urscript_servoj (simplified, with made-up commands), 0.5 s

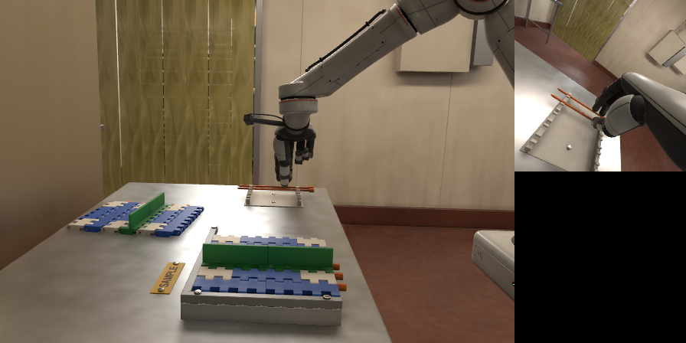R joints 20 26 102 -82 62 94, 589 -376 55, 0 -24 -97, 1 -97 24, 11, tips 21 50 176, 34 82 178, 9 82 178, -14 57 94, -31 56 84. Torso joints 452. Base. Camera 611 892 315, 4 -98 -19, -100 -4 2
servoj([0.3521, 0.4454, 1.7719, -1.4228, 1.0892, 1.6394])
rq_move(235)
set_thumb([0.021, 0.050, 0.176])
set_index([0.034, 0.082, 0.178])
set_middle([0.009, 0.082, 0.178])
set_ring([-0.014, 0.057, 0.094])
set_little([-0.031, 0.056, 0.084])
set_torso([0.452])
set_base([0.000, 0.000, 0.0000])

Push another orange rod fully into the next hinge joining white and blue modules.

servoj([0.3508, 0.4614, 1.7772, -1.4327, 1.0876, 1.6668])
set_thumb([0.022, 0.050, 0.176])
set_index([0.034, 0.083, 0.178])
set_ring([-0.014, 0.058, 0.094])
set_little([-0.030, 0.056, 0.084])
